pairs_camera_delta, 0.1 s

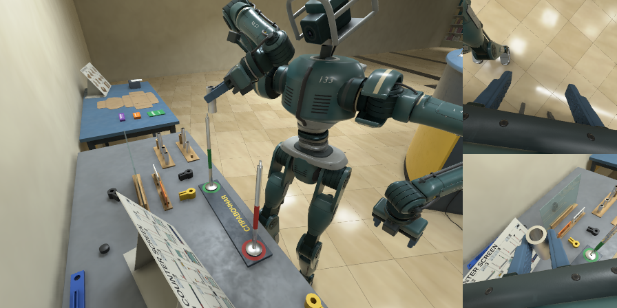R -56 -159 636, -80 42 42, 17 -52 84, 24. L 477 231 685, 36 63 69, 58 42 -69, 82. Base. Camera 721, 0 -85 -52

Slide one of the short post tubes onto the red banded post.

R: position x=+27 y=+18 z=-26 rotation rx=-0.5 ry=-8.2 rz=-4.8 grip=-24 | L: position x=+0 y=+0 z=+0 | base forward=+0 left=+0 turn_left=+0.0
